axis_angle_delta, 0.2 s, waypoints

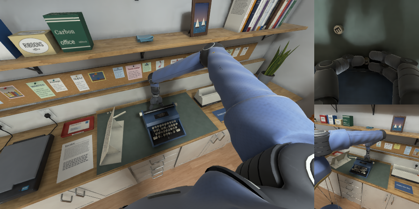R 805 -273 26, -16 0 -99, 0 -100 0, 9, tips 0 -17 159, 15 15 160, -15 15 160. Base. Head -20 45. Camera 135 -34 844, 66 -24 -71, -34 -94 0

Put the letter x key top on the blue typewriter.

position: 0.0 0.0 0.0; gripper: 0.8; thumb: 0.0 0.1 -0.1; index: 0.0 -0.2 -0.1; middle: 0.0 -0.2 -0.1
base: 0.0 0.0 0.0
head: 0.1 0.0
